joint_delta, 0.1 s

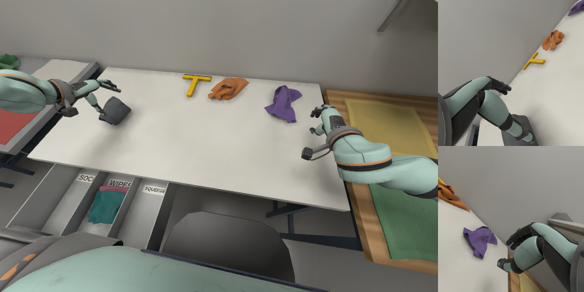R joints 53 76 -58 143 31 -93 118, 492 -213 942, 53 0 -85, 85 0 53, 30, tips 13 18 104, 18 61 105, 3 61 105. L joints -6 134 -25 111 78 16 35, 478 466 950, 25 -4 -97, -95 17 -25, 81, tips 12 10 103, 18 -88 105, 3 -89 105. Torso joints 202. Base. Head 10 50. Camera 163 15 1304, 48 11 -87, 17 -98 -3

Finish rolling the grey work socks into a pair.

R497504501506498498503500t500501500i500499500m500500500 L514501487507508501490500t500500500i500499499m500500500 B514503500
